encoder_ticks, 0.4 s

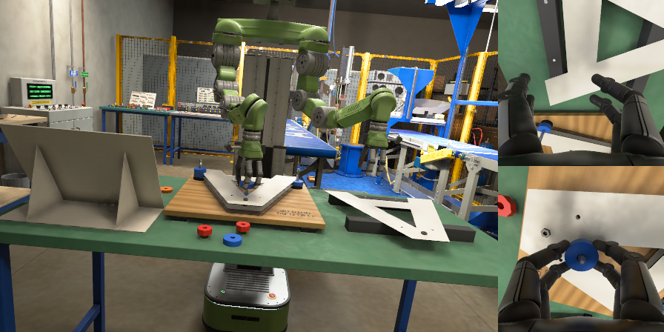R joints -17 20 38 42 137 124 -52, 586 -43 103, 0 0 -100, -90 -43 0, 32, tips 19 -23 145, 18 25 146, -18 25 146, -18 -23 145. L joints 28 -5 62 56 120 148 -90, 473 405 161, 0 0 -100, 100 -2 0, 90, tips 18 23 146, 18 -83 143, -18 -84 142, -18 23 146. Torso joints 831. Base. Camera 1666 -29 402, -98 -1 -21, -3 100 8
1854,2273,2478,2530,3605,3458,1459,32,19,-23,145,18,25,146,-18,25,146,-18,-23,145,2366,1991,2753,2685,3409,3737,1029,90,18,23,146,18,-83,143,-18,-84,142,-18,23,146,831,0,0,2048

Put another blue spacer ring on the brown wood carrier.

1855,2279,2437,2531,3637,3403,1490,17,19,-13,142,18,6,140,-18,6,140,-18,-7,140,2365,1991,2754,2685,3409,3738,1029,90,18,23,146,18,-83,143,-18,-84,142,-18,22,146,830,0,0,2048
